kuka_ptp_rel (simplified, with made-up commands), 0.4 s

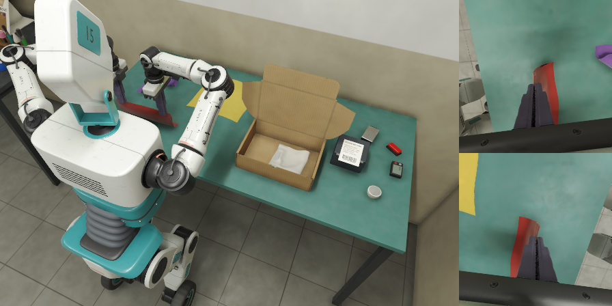R joints 113 3 -101 86 -66 82 -14, 409 54 108, 1 0 -100, -100 -7 0, 2. L joints 113 57 -101 116 105 -92 -28, 399 248 108, 0 0 -100, 100 7 0, 2. Torso joints 258. Base. Camera -360 -579 1018, 58 25 -77, 40 -91 1

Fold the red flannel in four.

R: PTP_REL {A1 -0.22, A2 0.80, A3 -0.52, A4 5.64, A5 -1.07, A6 -2.42, A7 4.35}
R: GRIP(0.2)
L: PTP_REL {A1 -0.96, A2 2.51, A3 -0.27, A4 5.66, A5 -1.30, A6 1.28, A7 3.08}
L: GRIP(0.0)
